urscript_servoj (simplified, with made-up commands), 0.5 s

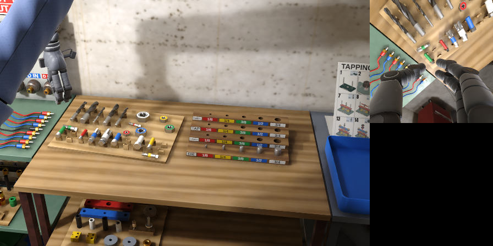R joints -15 131 -13 103 -55 34 -61, 558 -730 178, -10 2 -100, -99 11 10, 23, tips 0 -25 176, 15 20 178, -15 20 178. Torso joints 662. Base. Camera -827 -118 967, 64 -56 -53, -66 -76 1
servoj([-0.2701, 2.2844, -0.2300, 1.8039, -0.9531, 0.5936, -1.0568])
rq_move(217)
set_thumb([0.000, -0.025, 0.176])
set_index([0.015, 0.020, 0.178])
set_middle([-0.015, 0.020, 0.178])
set_torso([0.662])
set_base([0.000, 0.000, 0.0000])

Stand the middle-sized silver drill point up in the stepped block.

servoj([-0.4401, 2.3392, -0.2104, 1.6794, -0.8939, 0.6449, -1.3251])
rq_move(219)
set_thumb([0.000, -0.022, 0.177])
set_index([0.015, 0.022, 0.178])
set_middle([-0.015, 0.022, 0.178])
set_base([0.000, 0.000, 0.0005])
